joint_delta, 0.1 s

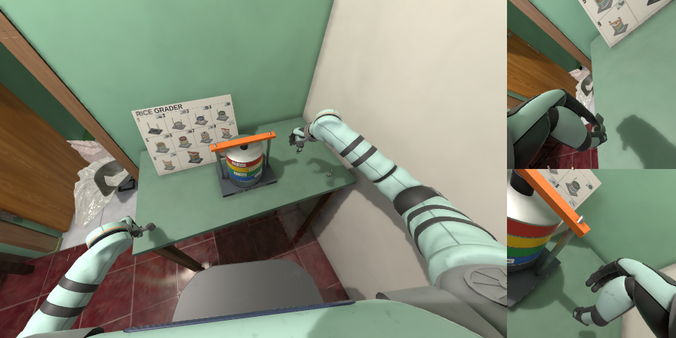R joints 41 43 -30 93 65 -82 49, 563 -223 186, 0 2 -100, 98 21 1, 35, tips 12 16 104, 18 64 105, 4 64 105. L joints -14 39 -10 124 29 -94 91, 321 377 62, 0 0 -100, -78 -62 0, 6, tips 13 -25 104, 13 -50 106, 5 -37 53. Torso joints 329. Base. Head -5 49. Camera 93 -7 672, 61 -6 -79, -9 -100 0

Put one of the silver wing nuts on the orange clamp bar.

R500499500498499502498499t500500500i500500500m500500500 L535473494515519431513494t502487496i502513496m500499499 B500500500
